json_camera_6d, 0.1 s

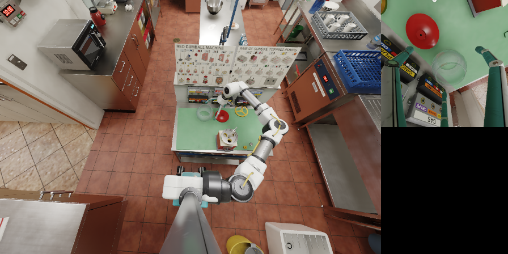R 215 -153 1110, -18 33 93, -91 30 -29, 175, tips 0 -96 200, 83 48 199, -84 48 199. Base. Camera 2026, -1 -40 -92
{"arm": {"position": [0.215, -0.153, 1.110], "rotation": [0.371, 0.895, -0.247, -0.911, 0.298, -0.286], "gripper": 0.175, "thumb": [0.000, -0.096, 0.200], "index": [0.083, 0.048, 0.199], "middle": [-0.084, 0.048, 0.199]}, "base": [0.000, 0.000, 0.000]}

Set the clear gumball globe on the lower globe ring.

{"arm": {"position": [0.155, -0.169, 1.114], "rotation": [0.415, 0.846, -0.334, -0.909, 0.371, -0.190], "gripper": 0.175, "thumb": [0.000, -0.096, 0.200], "index": [0.083, 0.048, 0.199], "middle": [-0.084, 0.048, 0.199]}, "base": [0.000, 0.000, 0.000]}
